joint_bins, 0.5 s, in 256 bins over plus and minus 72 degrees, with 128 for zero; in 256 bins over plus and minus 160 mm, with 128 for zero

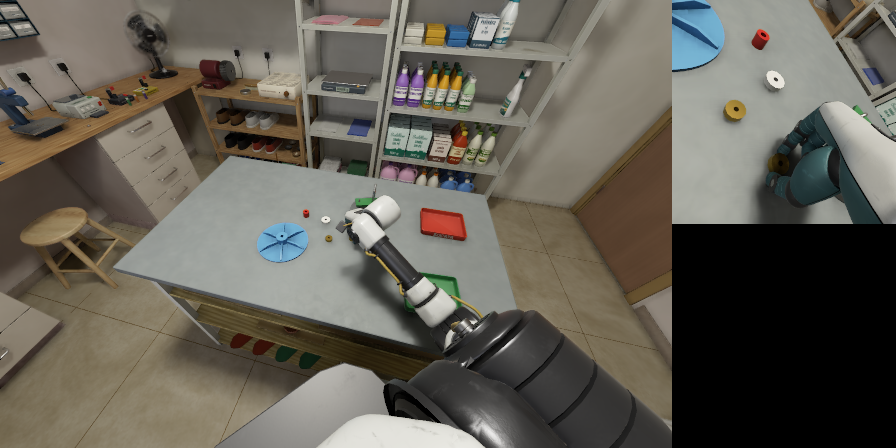R joints 5 31 107 21 -73 19, 473 -384 855, 0 0 -100, 99 -17 0, 11, tips 16 28 124, 16 64 125, 6 44 63, -10 43 56, -22 42 51. Torso joints 358. Base. Head -33 45. Camera 73 -49 1460, 57 -38 -72, -54 -84 1

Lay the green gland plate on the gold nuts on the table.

131 133 135 132 119 132 91 128 117 128 128 141 128 128 128 135 128 127 133 128 126 133 128 128 128 128 128 128
